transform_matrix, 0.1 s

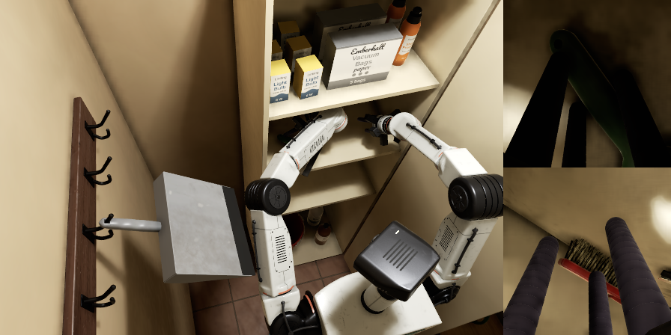R 707 -292 1255, 72 6 -69, -69 5 -72, 49. L 721 17 1222, 37 42 -83, 39 -88 -28, 45. Camera -83 365 2333, 54 -12 -83, -24 -97 -1
right matrix: 0.008 -0.693 0.721 0.707 -0.997 0.046 0.055 -0.292 -0.072 -0.720 -0.690 1.255; gripper: 0.049
left matrix: 0.845 0.386 0.371 0.721 0.215 -0.880 0.424 0.017 0.490 -0.278 -0.826 1.222; gripper: 0.045

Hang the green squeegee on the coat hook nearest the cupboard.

right matrix: 0.008 -0.693 0.721 0.707 -0.997 0.045 0.054 -0.292 -0.070 -0.720 -0.691 1.255
left matrix: 0.846 0.385 0.369 0.721 0.215 -0.879 0.425 0.017 0.488 -0.280 -0.827 1.223; gripper: 0.027
